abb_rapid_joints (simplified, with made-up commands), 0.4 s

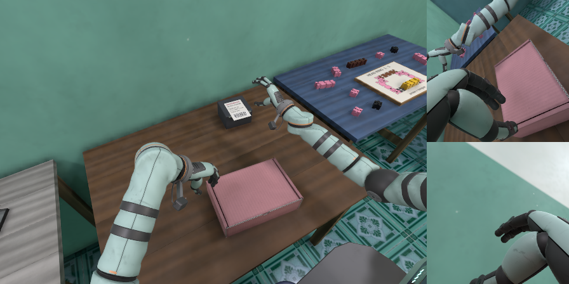R joints 29 18 -2 76 -56 -9 94, 679 -280 247, 89 14 -43, 45 -23 86, 66, tips 13 0 104, 18 79 105, 4 79 105. L joints 53 41 -37 96 114 -94 -7, 461 88 234, 1 0 -100, -5 100 0, 28, tips 13 -19 104, 18 -59 105, 3 -60 105. Torso joints 352. Base. Camera 173 226 768, 57 -34 -75, -56 -82 -5
T_ROB_R: MoveAbsJ [29.0,17.6,-1.9,76.2,-56.1,-9.2,94.0], v10, fine, tool0;
T_ROB_R: g_MoveTo 66.0;
T_ROB_R: Set_thumb [12.8,0.1,104.3];
T_ROB_R: Set_index [17.8,78.7,105.3];
T_ROB_R: Set_middle [3.5,78.7,105.3];
T_ROB_L: MoveAbsJ [52.9,40.5,-37.1,95.9,114.3,-93.8,-7.3], v10, fine, tool0;
T_ROB_L: g_MoveTo 28.2;
T_ROB_L: Set_thumb [12.7,-18.9,104.5];
T_ROB_L: Set_index [17.6,-59.4,105.1];
T_ROB_L: Set_middle [3.3,-60.0,105.1];
Set_torso [352.1];
Set_base [0.0,0.0,0.0];

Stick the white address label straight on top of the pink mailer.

T_ROB_R: MoveAbsJ [29.3,17.4,-1.9,76.0,-56.2,-9.3,94.0], v80, fine, tool0;
T_ROB_R: g_MoveTo 66.3;
T_ROB_R: Set_thumb [13.1,-0.1,104.4];
T_ROB_R: Set_index [17.8,78.8,105.2];
T_ROB_R: Set_middle [3.5,79.1,105.3];
T_ROB_L: MoveAbsJ [52.8,40.6,-37.0,95.5,114.5,-93.9,-7.7], v40, fine, tool0;
T_ROB_L: g_MoveTo 27.9;
T_ROB_L: Set_thumb [13.0,-18.9,104.4];
T_ROB_L: Set_index [17.6,-59.2,105.4];
T_ROB_L: Set_middle [3.3,-59.4,104.5];
Set_base [-4.1,-13.4,3.2];
